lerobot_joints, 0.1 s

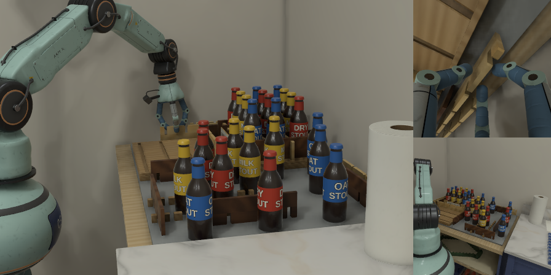R joints -48 51 65 -10 57 -37, 459 476 68, 12 0 -99, 0 100 0, 32, tips 0 -24 146, 21 12 146, -21 12 146. Torso joints 317. Base. Camera 229 -1381 511, 17 95 -25, 98 -18 -3
{"j1.pos": -47.8, "j2.pos": 51.2, "j3.pos": 64.9, "j4.pos": -10.1, "j5.pos": 56.6, "j6.pos": -36.9, "grip.pos": 22, "thumb_x.pos": 0.0, "thumb_y.pos": -23.8, "thumb_z.pos": 146.4, "index_x.pos": 20.7, "index_y.pos": 12.2, "index_z.pos": 146.2, "middle_x.pos": -20.5, "middle_y.pos": 11.9, "middle_z.pos": 146.3, "t1.pos": 316.6, "forward.pos": 0.0, "left.pos": 0.0, "turn_left.pos": 0.0}

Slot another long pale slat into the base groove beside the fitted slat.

{"j1.pos": -47.7, "j2.pos": 51.5, "j3.pos": 65.0, "j4.pos": -10.2, "j5.pos": 56.1, "j6.pos": -36.8, "grip.pos": 22, "thumb_x.pos": 0.0, "thumb_y.pos": -23.8, "thumb_z.pos": 146.3, "index_x.pos": 20.7, "index_y.pos": 12.4, "index_z.pos": 146.2, "middle_x.pos": -20.6, "middle_y.pos": 12.1, "middle_z.pos": 146.3, "t1.pos": 316.6, "forward.pos": 0.0, "left.pos": 0.0, "turn_left.pos": 0.0}
